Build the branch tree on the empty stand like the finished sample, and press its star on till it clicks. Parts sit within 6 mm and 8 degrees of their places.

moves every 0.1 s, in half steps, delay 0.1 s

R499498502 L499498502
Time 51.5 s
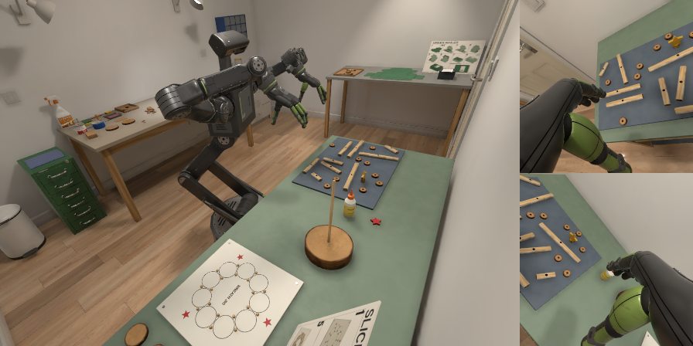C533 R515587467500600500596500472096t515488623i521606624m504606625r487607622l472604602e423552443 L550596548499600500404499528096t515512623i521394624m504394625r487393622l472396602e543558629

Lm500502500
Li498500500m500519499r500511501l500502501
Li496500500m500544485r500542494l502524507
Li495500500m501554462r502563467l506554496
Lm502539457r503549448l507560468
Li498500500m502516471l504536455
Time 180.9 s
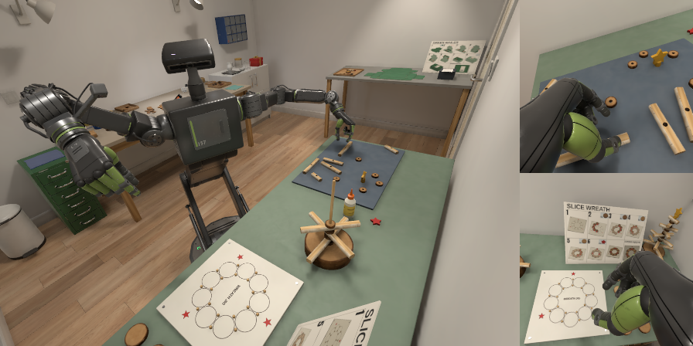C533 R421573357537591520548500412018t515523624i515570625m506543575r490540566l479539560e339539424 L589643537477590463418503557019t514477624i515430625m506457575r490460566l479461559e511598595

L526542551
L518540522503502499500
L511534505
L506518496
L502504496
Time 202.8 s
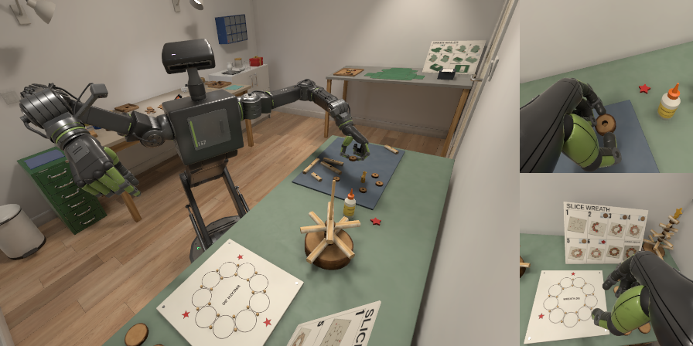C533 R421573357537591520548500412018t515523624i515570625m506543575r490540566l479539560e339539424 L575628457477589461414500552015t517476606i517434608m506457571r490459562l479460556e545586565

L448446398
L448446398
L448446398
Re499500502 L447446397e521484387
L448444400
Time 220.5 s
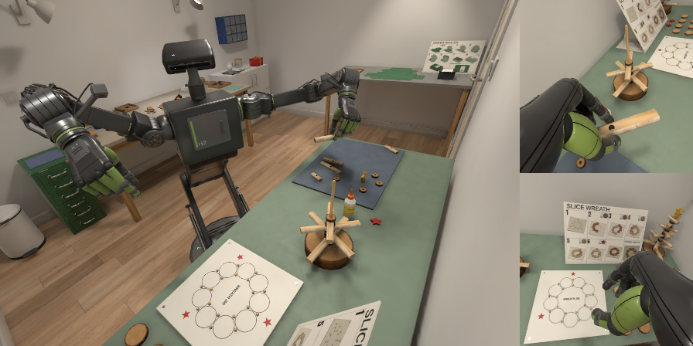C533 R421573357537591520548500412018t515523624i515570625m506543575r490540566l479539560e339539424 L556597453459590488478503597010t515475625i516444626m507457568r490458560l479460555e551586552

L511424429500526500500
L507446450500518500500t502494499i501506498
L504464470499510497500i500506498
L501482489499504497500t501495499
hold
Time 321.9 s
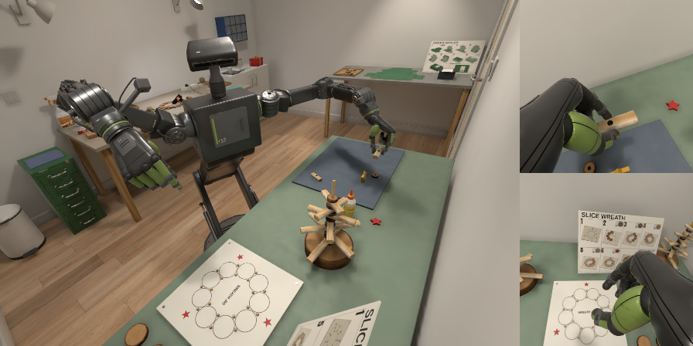C533 R442573361537591520548500412018t515523624i515570625m506543575r490540566l479539560e361539427 L599620458477591465420503560006t516468624i516437625m507455565r490458558l478459552e568586565

L435456402499536502500m500501502e534506410
L433454401500538500500r500501502l501501502e529502403
L431454400498536499500m500500502e523498397
L431454400498536499500e515498391
L432454403498536499500e507494385
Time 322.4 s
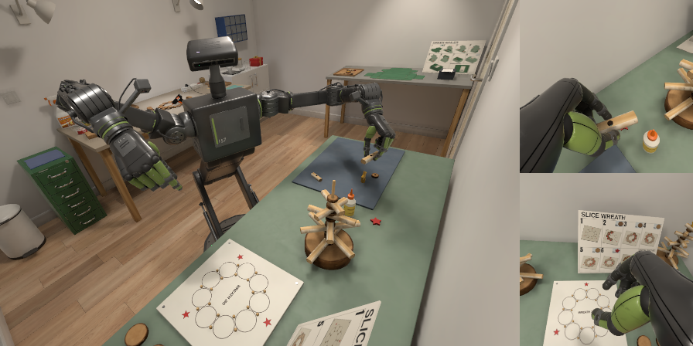C533 R442573360537591520548500412018t515523624i515570625m506543575r490540566l479539560e360539427 L581608432466591475444502583006t516468624i515437625m507456567r490459560l479460554e576588540

L432456403500536500500e500490381
L432454403500536500500e485484378
L431456402498536499500e475480376
L433454401498536499500e462476376
L432454403498534499500e449466374
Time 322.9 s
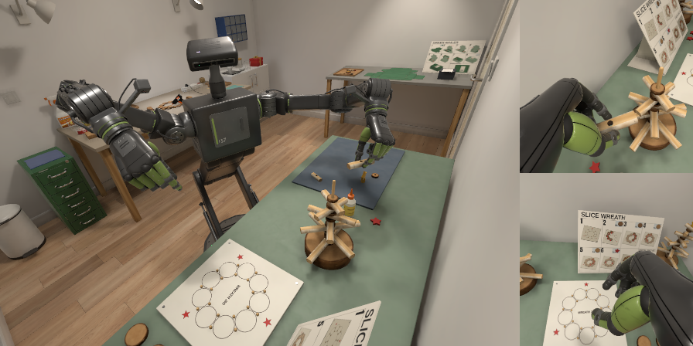C533 R442573360537591520548500412018t515523624i515570625m506543575r490540566l479539560e360539427 L562597405459591488476502597007t516468625i515437625m507456567r490459560l479460554e574585508

L433460406498534499500
L438472410500532500500t501494499
L449482427500526500500i501506498
L466492452498516499500t501493498i501507498m500500499r500499499l500499499
L485496477498508499500t500492498i501508498m500500498
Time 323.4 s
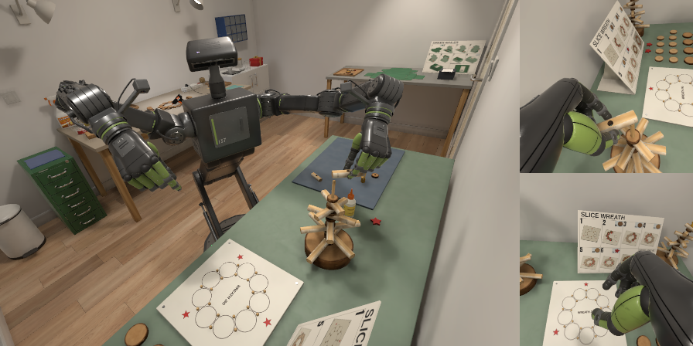C533 R442573360537591520548500412018t515523624i515570625m506543575r490540566l479539560e360539427 L546590382457591501505502600006t517468625i515437625m507456567r490459560l479460554e555575476

Lt500493498i501506498r500499498
L501496503t500495499i501505499r500500499
Lm500500501r500501501
Ll500501501
Lt500495499m500500502
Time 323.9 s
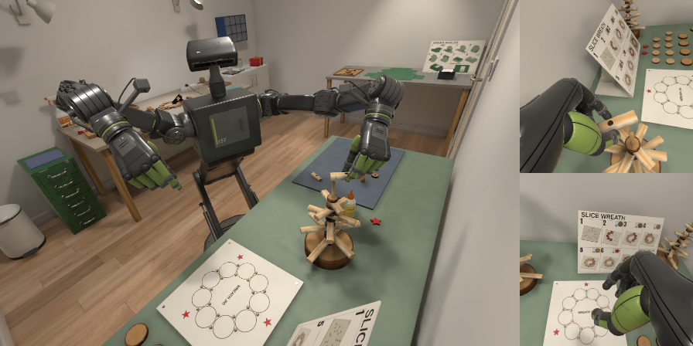C533 R442573360537591520548500413018t515523624i515570625m506543575r490540566l479539560e360539427 L545589380458591501507502600006t517468625i516437626m507456566r490459559l479459553e550573471

hold
L501500507
L503500508
hold
hold
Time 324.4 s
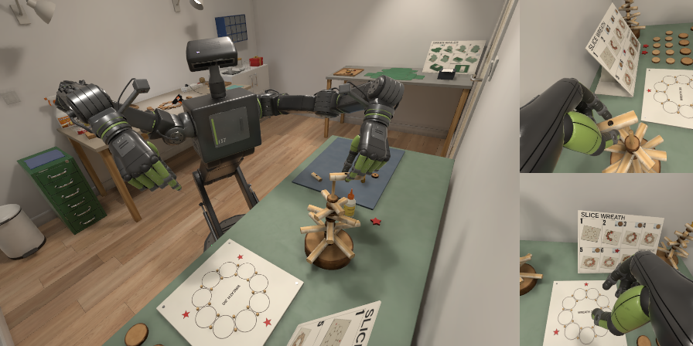C533 R442573360537591520548500412018t515523624i515570625m506543575r490540566l479539560e360539427 L545590380458591501507502600006t517468625i516437626m507456568r490459560l478460554e551574472

hold
L492500507
L482500513
L478502518
L478504518
L479506514
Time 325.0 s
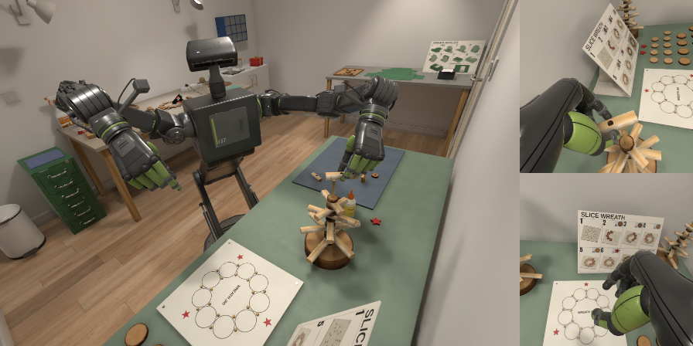C533 R442573360537591520548500412018t515523624i515570625m506543575r490540566l479539560e360539427 L542590382458591501507502600006t517468625i516437626m507456568r490459560l478460554e554576474

L486508511
L492512507
L500512504500502500500
L501510503
L500508504
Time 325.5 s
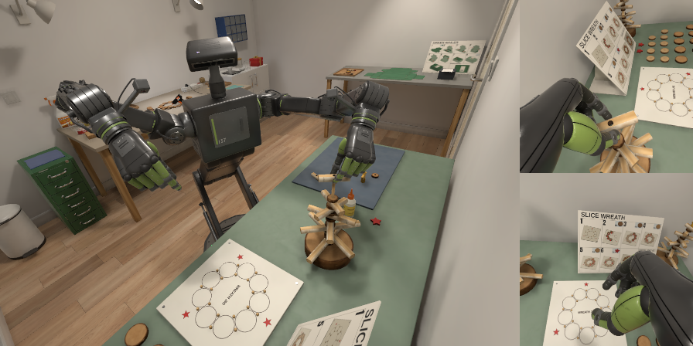C533 R442573360537591520548500412018t515523624i515570625m506543575r490540566l479539560e360539427 L539593384458591501507502600006t517468625i516437626m507456568r490459560l478460554e557579477

L500504504
hold
hold
L501510503
L501524503e505512507
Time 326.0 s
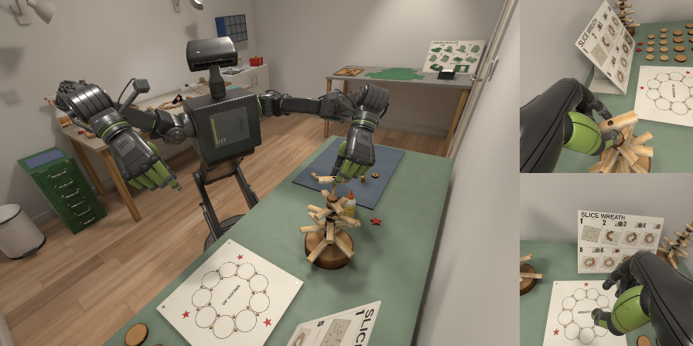C533 R442573360537591520548500412018t515523624i515570625m506543575r490540566l479539560e360539427 L539595384458591501508502600006t517468625i516437626m507456568r490459560l478460554e557580477

L501544503e509522509
L501554503e509528509
L501550503
L500532504
L500516504
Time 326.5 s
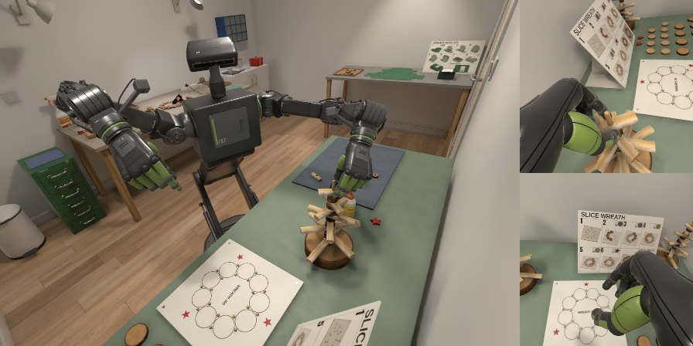C533 R442573360537591520548500412018t515523624i515570625m506543575r490540566l479539560e360539427 L539606384458591501508502600006t517468625i516437626m507456568r490459560l478460554e559586479

hold
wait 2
Lt500498499i500503499
Lt500499500i500499500
Lt500502500i500498500
Lt500504500i500496500
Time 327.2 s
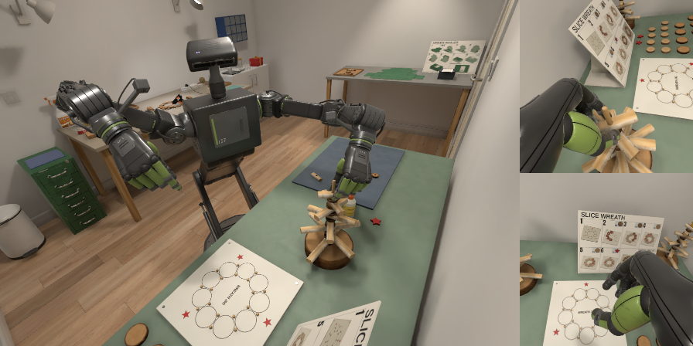C533 R442573360537591520548500412018t515523624i515570625m506543575r490540566l479539560e360539427 L539608384458591501508502600007t517468625i515436626m507456568r490459560l478460554e560587480

Lt500510500i500492500m500500502r500500502l500500501
Lt499509500r500501503l501501502
Lt499505500i500497500m500500502r500501504l501501504
Lt499500500m499501504r500501503
Li499501500m499501504
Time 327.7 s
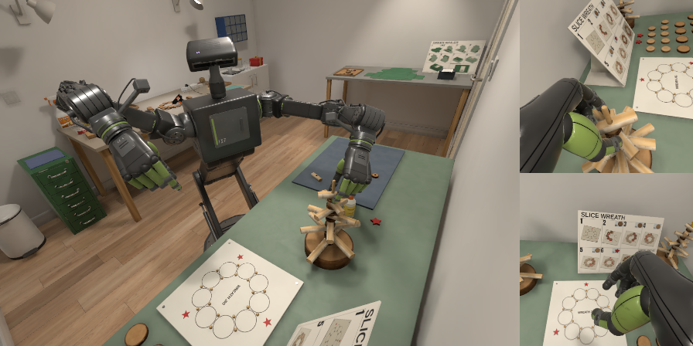C533 R442573360537591520548500412018t515523624i515570625m506543575r490540566l479539560e360539427 L539608384458591501508502600021t516478625i516428626m507456570r490460563l479461557e560587480

Lr500500502l500500501
L504492502l500500501
L508482502i500501500
L515470501
L524460501
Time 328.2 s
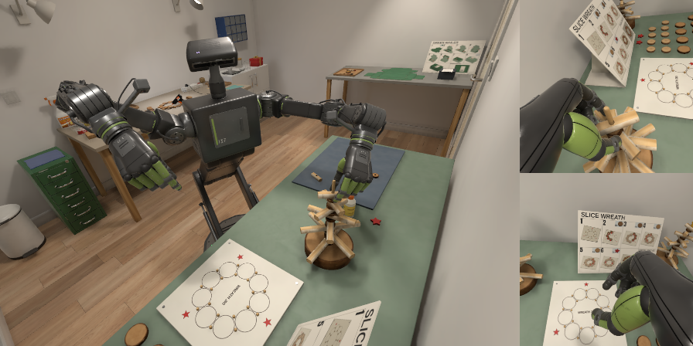C533 R442573360537591520548500412018t515523624i515570625m506543575r490540566l479539560e360539427 L540607384458591501508502600019t515477625i515429626m506457573r490460566l479461559e559586479

L524458501
L520466501
L513478502
L505490503
hold
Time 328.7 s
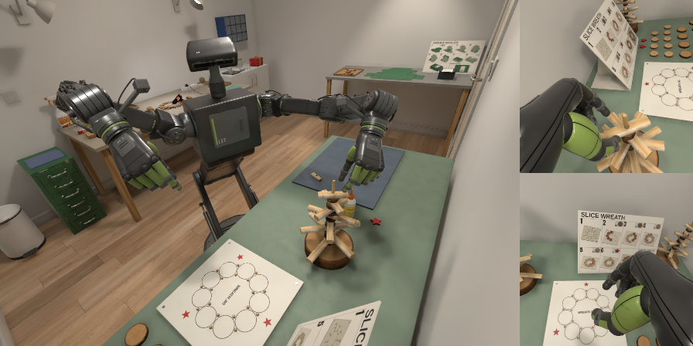C533 R442573360537591520548500412018t515523624i515570625m506543575r490540566l479539560e360539427 L545598383458591501508502600019t515477625i515429626m506457573r490460566l479461559e557581477

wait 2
Lt500504501i500496501
Lt499514501i499484501
Lt500526500i500474500
Lt500529498i500475498
Lt500521497i501483497m500500501
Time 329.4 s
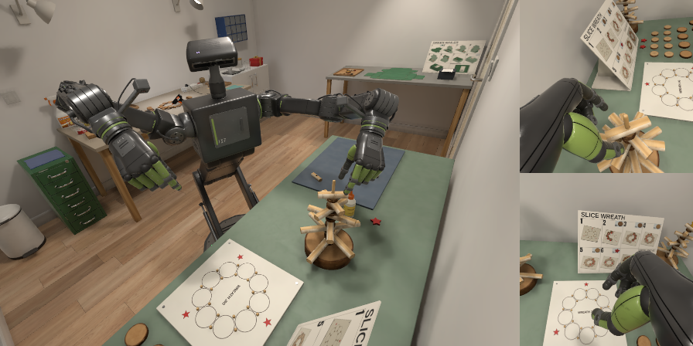C533 R442573360537591520548500412018t515523624i515570625m506543575r490540566l479539560e360539427 L545598383458591501508502600042t515491626i514412627m506457574r490460566l479461559e557581477

hold
Li500496499
hold
L502498505t500495501i500506501
L510498516t500489501i500512501
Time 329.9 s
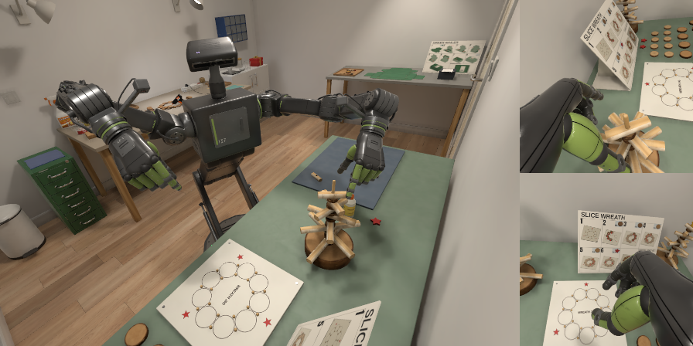C533 R442573360537591520548500412018t515523624i515570625m506543575r490540566l479539560e360539427 L545598383458591501508502600071t515512623i515395624m506457575r490460566l479461559e557581477

L520502532t500486500i500515497
L536514558t500488497i500513492
L552530580501498503500t500489491i501514483
L561542593t501488484i501511487e553534590
L563548597t501491486i501504492
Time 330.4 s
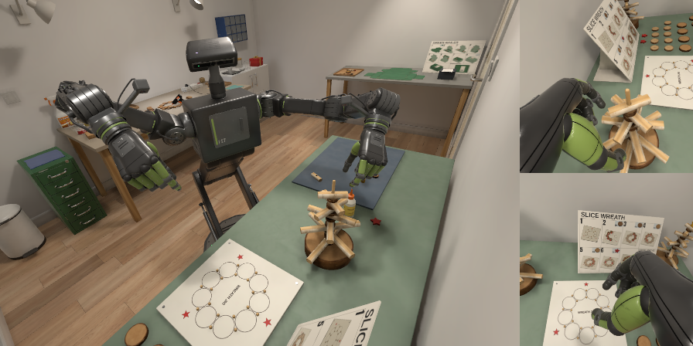C533 R442573360537591520548500413018t515523624i515570625m506543575r490540566l479539560e360539427 L552602394458591501507502600040t515493621i516419616m506457575r490460566l479461559e565586488

L561550596t500494492i500503498
L561552596502500501500t500497497
L560550598t500498499i500501500
L560550598501498503500t500497499i501504499m500500499
L561550596t500498500i500501500m500499500e510514581
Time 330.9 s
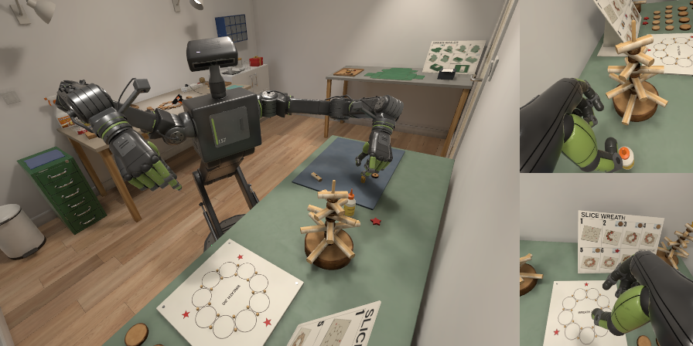C533 R442573360537591520548500412018t515523624i515570625m506543575r490540566l479539560e360539427 L569615420457590501506502600026t516482607i516425608m506457575r490460566l479461559e575595513

L561550596502500501500t500498500i500502500e504506581
L560550595502500501500i499499500
L560552595i500499500
L561550593502500501500
L561550593t500501500
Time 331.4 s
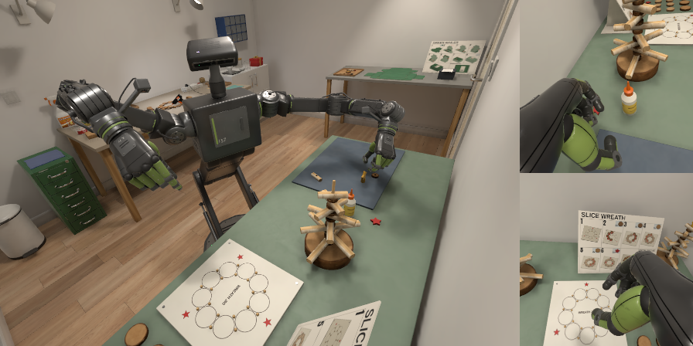C533 R442573360537591520548500412018t515523624i515570625m506543575r490540566l479539560e360539427 L585630446456590501505501600023t516479606i516427607m506456575r490460566l479461559e576597535

L560550595502498501500
L561550596
L560550595502500501500
L556550589502500501500
L544550567
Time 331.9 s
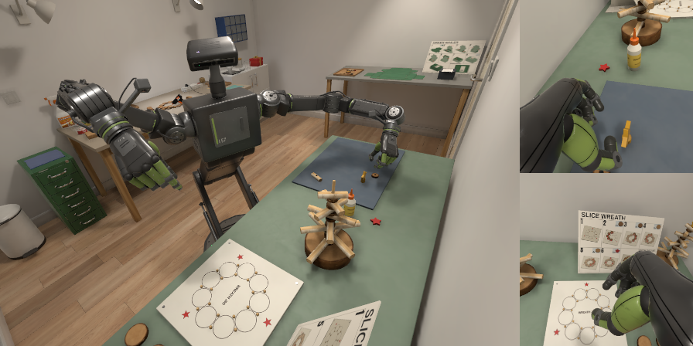C533 R442573361537591520548500412018t515523624i515570625m506543575r490540566l479539560e360539427 L602644472455589501504500600024t516480606i517426607m506456575r490460566l479461559e574598546

L530552542
L514546516502500501500
L504536502
L499520497e499502493
hold
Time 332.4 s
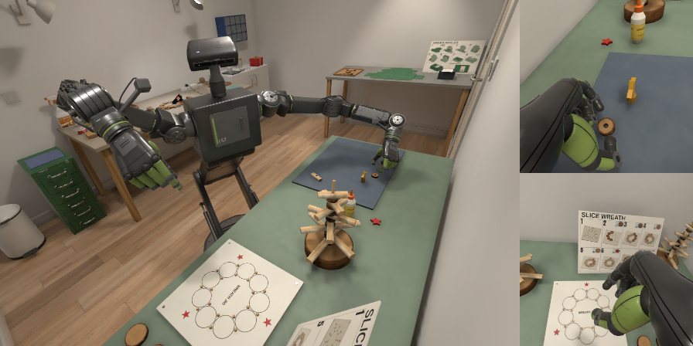C533 R443573361537591520548500412018t515523624i515570625m506543575r490540566l479539560e360539427 L610657482454589502503500600024t516480606i517426607m506456575r490460566l479461559e574602544

hold
hold
hold
L498498499
L497502496
L498512490
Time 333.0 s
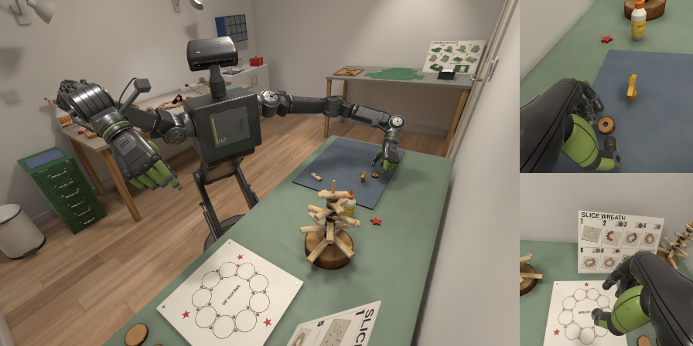C533 R442573361537591520548500412018t515523624i515570625m506543575r490540566l479539560e361539427 L610658482454589502503499600024t516480606i517426607m506456575r490460566l479461559e574602543

L499522488
L500524491
L498522495
L498518499
L497512501
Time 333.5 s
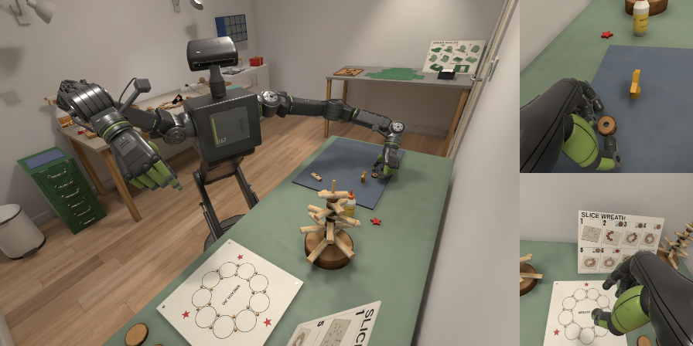C533 R443573360537591520548500412018t515523624i515570625m506543575r490540566l479539560e361539427 L610663479454589502503499600024t516480606i517426607m506456575r490460566l479461559e574605540

hold
hold
Lt501496500i501505500
hold
Li500505500
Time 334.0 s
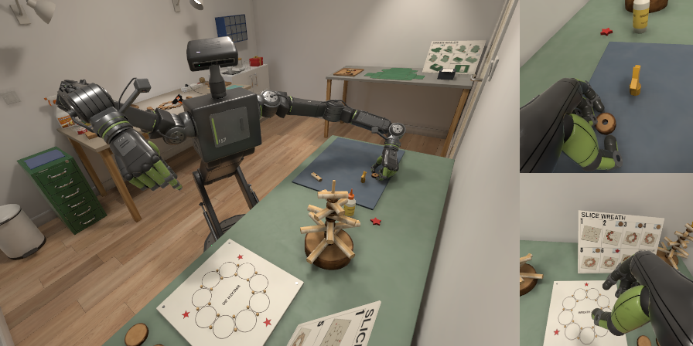C533 R442573361537591520548500412018t515523624i515570625m506543575r490540566l479539560e361539427 L610665479454589502503499600021t517479606i517429607m506456575r490460566l479461559e574606539

Lt500497500i500505500
Lt500497500i500505500
Li501505500
Lt499500500i500501500m500500499
Li500500499m500500498r500500498l500500499
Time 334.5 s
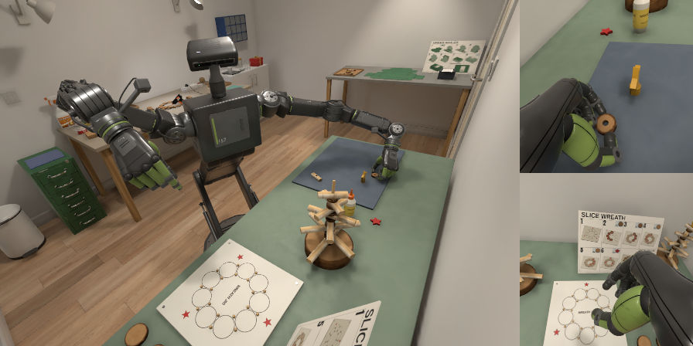C533 R442573361537591520548500412018t515523624i515570625m506543575r490540566l479539560e361539427 L610665479454589502503499600015t517476606i518434608m506456574r490460566l479461559e574606539

Lm500500497l500499498
Lt500498499i500503499r500499498
Li500503500r500499498
Lt500499500m500500499l500500499
hold
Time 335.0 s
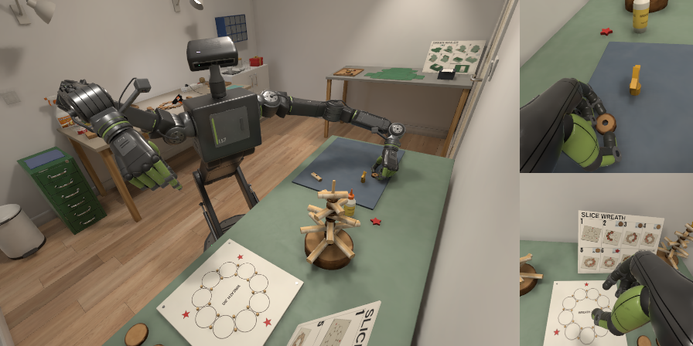C533 R442573361537591520548500412018t515523624i515570625m506543575r490540566l479539560e361539427 L610665479454589502503499600015t517475606i517434608m506456571r490459563l479460557e574606539

L498496499
L498482499
L498464495
L497446476498498499500
L491438451498496499500
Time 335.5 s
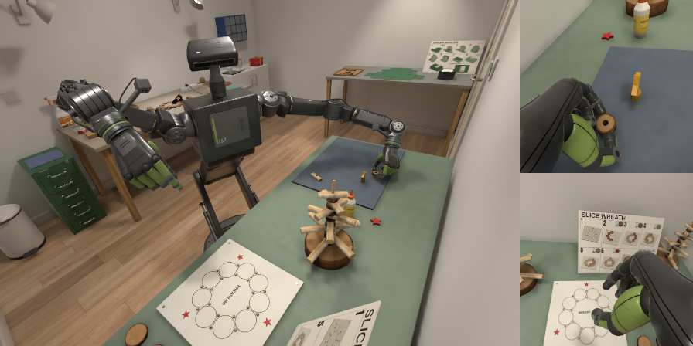C533 R443573361537591520548500412018t515523624i515570625m506543575r490540566l479539560e361539427 L610660478454589502503499600015t517475606i517434608m506456571r490459562l478460557e574604540

L488438422500494500500
L482442402500494500500
L474442391500494500500
L467438392500494500500e502484447
L453436398500492500500e503480459
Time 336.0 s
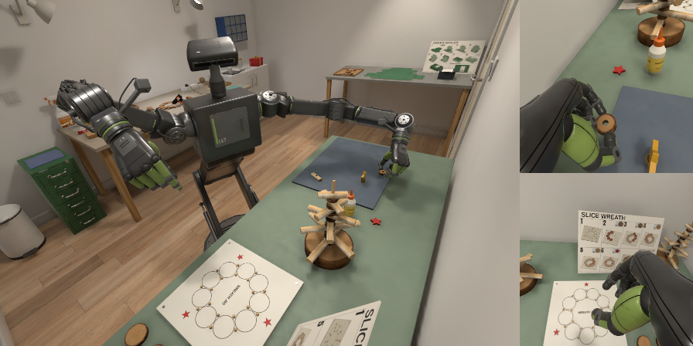C533 R443573360537591520548500412018t515523624i515570625m506543575r490540566l479539560e361539427 L605645454454589499498500600015t517475606i517434608m506456571r490459562l478460557e575602531

L442434406498492499500e502482470
L431436414498492499500e502484474
L424436419500492500500
L419436421500492500500
L418436423500492500500
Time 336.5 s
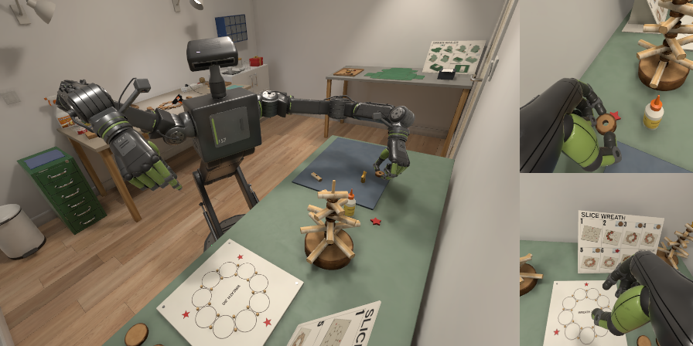C533 R442573360537591520548500412018t515523624i515570625m506543575r490540566l479539560e360539427 L588628429454589496491499600015t517475606i517434608m506456571r490459562l478460557e576597521

L418438423498494499500
L419436421498494499500
L419436421500492500500e488466436
L419436421500492500500
L418436423498492499500
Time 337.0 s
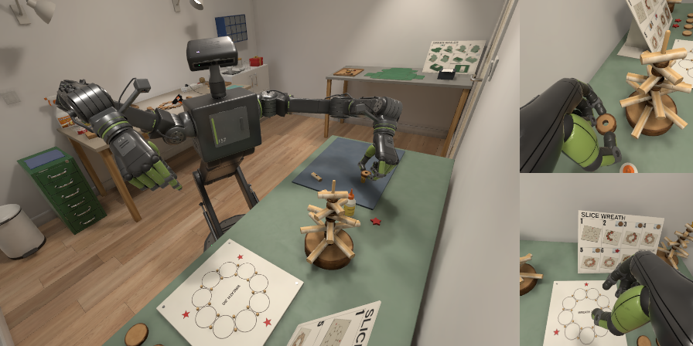C533 R442573360537591520548500413018t515523624i515570625m506543575r490540566l479539560e360539427 L567612407455589494484499599015t517475606i517434608m506456571r490459562l478460557e574591508

L420438424500492500500
L423438426499494502500
L430444431497494501500
L447458451498494499500
L467472472
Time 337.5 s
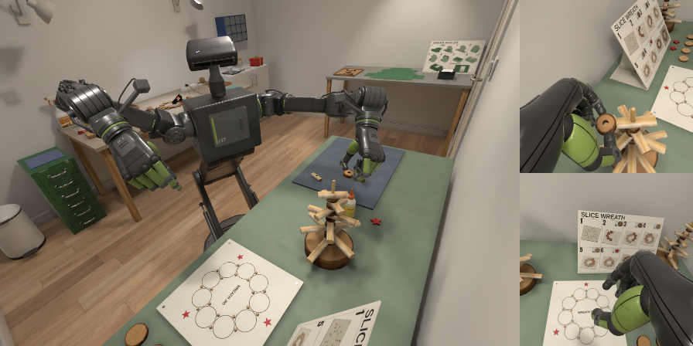C533 R442573360537591520548500412018t515523624i515570625m506543575r490540566l479539560e360539427 L547596387455589490478500598015t517475606i517434608m506456571r490459562l478460557e565582488

L488486489e488484483
L498496499
hold
hold
L490500502
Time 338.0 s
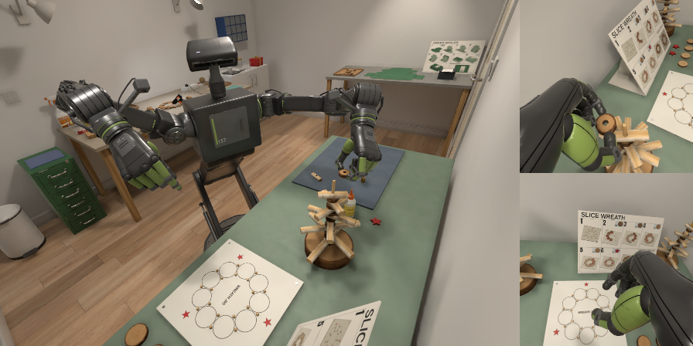C533 R442573360537591520548500413018t515523624i515570625m506543575r490540566l479539560e360539427 L544594384456589490478500597015t517475606i517434608m506456571r490459562l478460557e562578484

L481502502
L475504501
L475504501
L479506501
L486508502
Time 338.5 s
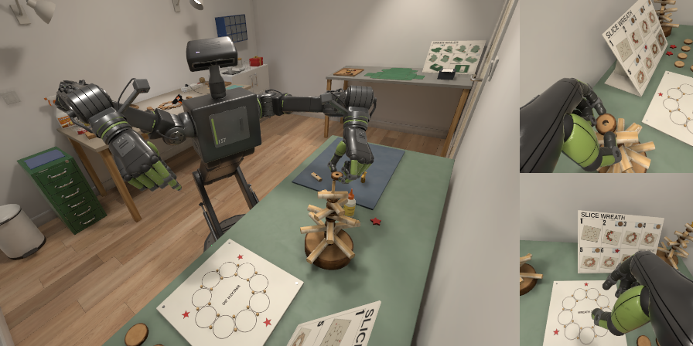C533 R442573360537591520548500412018t515523624i515570625m506543575r490540566l479539560e360539427 L539595383456589490478500597015t517475606i517434608m506456571r490459562l478460557e562579483

L493510501
L499510502
L501510503
L501508503
L500504504
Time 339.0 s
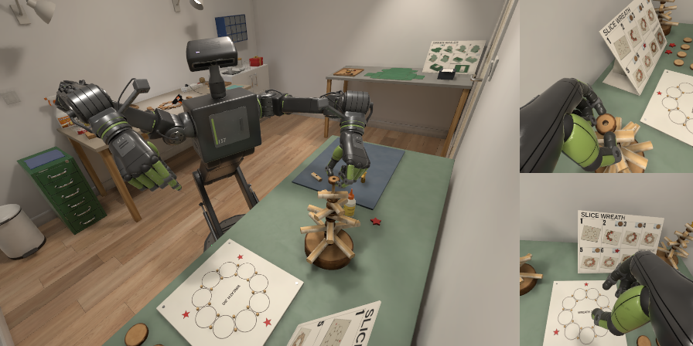C533 R442573360537591520548500412018t515523624i515570625m506543575r490540566l479539560e360539427 L537599383456589490477500597015t517475606i517434608m506456571r490459562l478460557e562581483

hold
hold
hold
L501512503
L501526503
L501534503
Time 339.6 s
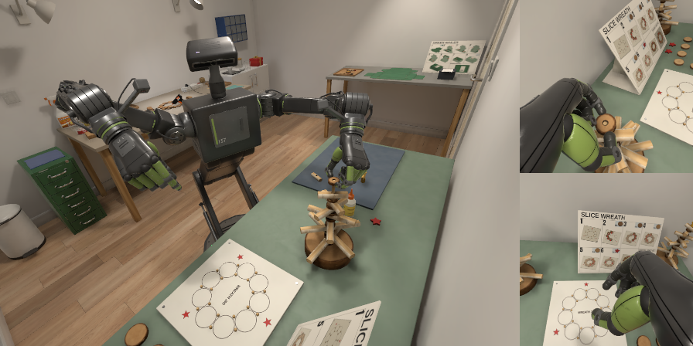C533 R442573360537591520548500412018t515523624i515570625m506543575r490540566l479539560e360539427 L537600383456589490478500597015t517475606i517434608m506456571r490459562l478460557e563582484

L501532503
L501520503
hold
hold
hold
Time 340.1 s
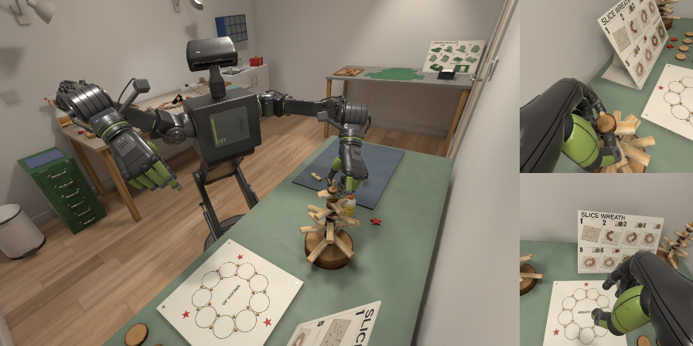C533 R442573360537591520548500412018t515523624i515570625m506543575r490540566l479539560e360539427 L537607383456589490478500597015t517475606i517434608m506456571r490459562l478460557e563586485

hold
Li500502499
Li500501500
Lt500501500i500499500
Lt500504501i500497500
Lt499506501i499495500
Lt499506500i499493500m500500502r500500502l500500501
Lt499501499i499495499m500500503l500500502
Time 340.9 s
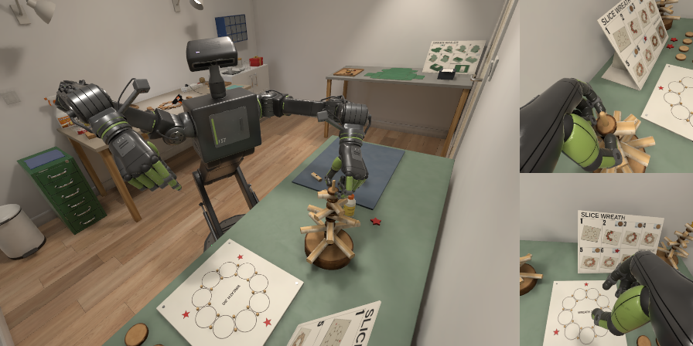C533 R442573360537591520548500412018t515523624i515570625m506543575r490540566l479539560e360539427 L537607383456589490478500597020t517479607i517431608m506456571r490459562l478460557e563585485

Lt500499499i500498499
Lr500500502
Lm500500501l501500501
Lr500501501
L504488504l500501501
L513478506
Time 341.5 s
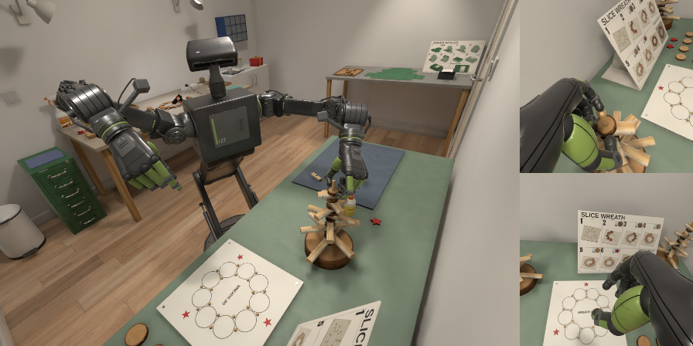C533 R442573360537591520548500412018t515523624i515570625m506543575r490540566l479539560e360539427 L537607383456589490478500597024t516480606i516426608m506456574r491460566l479460559e563585485

L521464508
L525458508
L523460507e498474499
L517472506
L509484505
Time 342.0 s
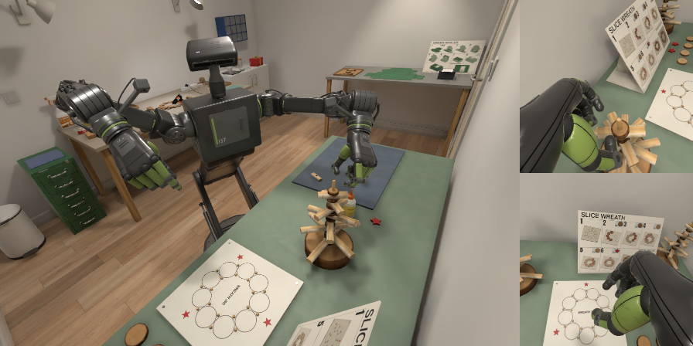C533 R442573360537591520548500413018t515523624i515570625m506543575r490540566l479539560e360539427 L543598384456589490477500597024t516480606i516426608m506456574r491460566l478461560e563581485

hold
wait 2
Lt500501501i500499502
Lt501505508i499493510
Lt501515516i498481516
Lt500525515i499476513
